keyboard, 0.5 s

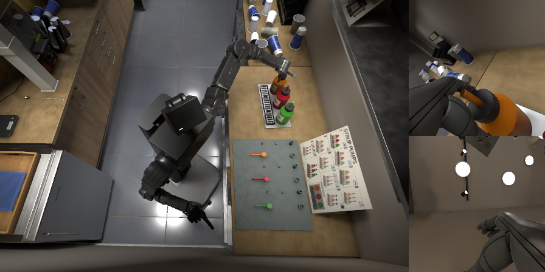R -5 903 40, 55 -57 -62, -45 -82 35, 81, tips 13 -10 103, 18 89 104, 3 90 105, -11 90 102, -24 88 86. L 480 1098 929, 1 100 0, -45 1 -89, 78, tips 13 6 105, 19 -85 105, 5 -84 105, -9 -34 55, -18 -32 50. Base. Camera 1275, -1 91 42, 100 1 0

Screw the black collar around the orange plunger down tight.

L> a3 f1 w2 e48 x9 index 1 2 1
